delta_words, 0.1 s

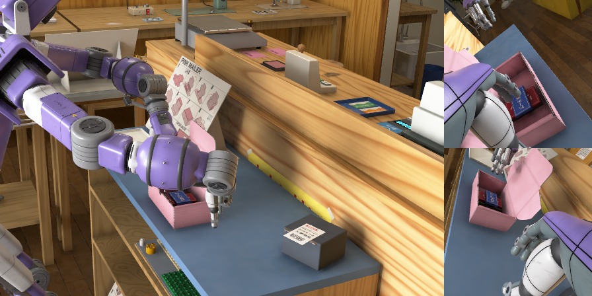R 5 743 1406, 1 99 14, 6 -14 99, 40, tips 15 20 124, 24 74 125, 7 75 125, -10 40 66. L -158 758 1779, 1 100 0, -44 0 90, 85, tips 15 3 124, 24 -96 126, 6 -97 125, -10 -40 66. Base. Camera 1670, 1 37 93, 100 -3 0

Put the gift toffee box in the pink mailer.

R right 0 tipaway 0 close 1t500500500i500499500r500501500 L left 34 down 4 away 46 ccw 1 open 1i500500500m500500500r500500500 B500500500
